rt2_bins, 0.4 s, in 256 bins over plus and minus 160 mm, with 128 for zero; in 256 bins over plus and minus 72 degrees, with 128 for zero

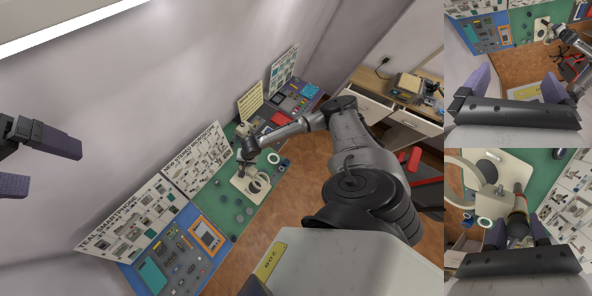R 310 -338 251, 0 0 -100, 83 56 0, 43. L 460 83 753, -16 -22 -96, -26 -93 26, 94. Base. Camera 203 -47 971, 31 -34 -89, -74 -68 0

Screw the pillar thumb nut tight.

0 128 128 128 128 128 218 140 128 128 128 128 128 128 0 128 128 128
